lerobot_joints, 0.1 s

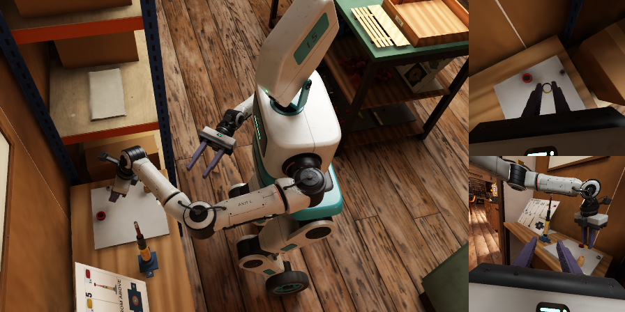R joints -19 35 -30 141 -144 21 -17, 342 6 140, 60 80 -9, 80 -60 0, 52. L joints 82 12 -88 69 -114 72 48, 635 27 68, 39 -8 -92, -21 -98 0, 26. Torso joints 253. Base. Camera 387 796 1311, -12 -58 -81, -99 14 5
{"right_j1.pos": -19.0, "right_j2.pos": 34.9, "right_j3.pos": -30.2, "right_j4.pos": 141.2, "right_j5.pos": -143.8, "right_j6.pos": 21.3, "right_j7.pos": -17.5, "right_grip.pos": 41, "left_j1.pos": 82.5, "left_j2.pos": 12.4, "left_j3.pos": -87.7, "left_j4.pos": 69.3, "left_j5.pos": -114.2, "left_j6.pos": 71.8, "left_j7.pos": 48.0, "left_grip.pos": 20, "t1.pos": 253.3, "forward.pos": 0.0, "left.pos": 0.0, "turn_left.pos": 0.0}

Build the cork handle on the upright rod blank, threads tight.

{"right_j1.pos": -19.0, "right_j2.pos": 34.8, "right_j3.pos": -30.2, "right_j4.pos": 141.2, "right_j5.pos": -143.8, "right_j6.pos": 21.4, "right_j7.pos": -17.5, "right_grip.pos": 41, "left_j1.pos": 86.2, "left_j2.pos": 18.0, "left_j3.pos": -85.5, "left_j4.pos": 76.6, "left_j5.pos": -111.5, "left_j6.pos": 77.2, "left_j7.pos": 50.2, "left_grip.pos": 0, "t1.pos": 253.3, "forward.pos": 0.0, "left.pos": 0.0, "turn_left.pos": 0.0}
